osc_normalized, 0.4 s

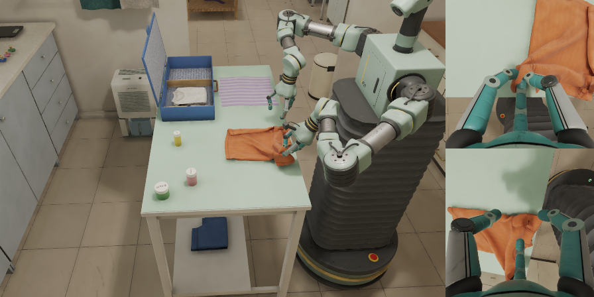R 404 -141 931, 14 1 -99, -88 46 -12, 70, tips 0 -43 147, 36 22 147, -37 22 147. L 423 122 925, 49 -9 -87, 48 -80 36, 0, tips 0 8 147, 8 -5 148, -6 0 148. Base. Camera 714 1149 1855, -3 -75 -66, -100 5 -1

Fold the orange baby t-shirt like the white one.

[-0.043, 0.115, -0.019, -0.003, 0.084, -0.050, 0.04, 0.000, 0.007, 0.003, -0.002, -0.007, -0.001, 0.009, -0.007, 0.000, 0.000, 0.000, 0.000, 0.000, 0.000, 0.000, 0.76, 0.000, 0.000, 0.000, 0.000, 0.000, 0.000, 0.000, 0.000, 0.000, 0.000, 0.000, 0.000]
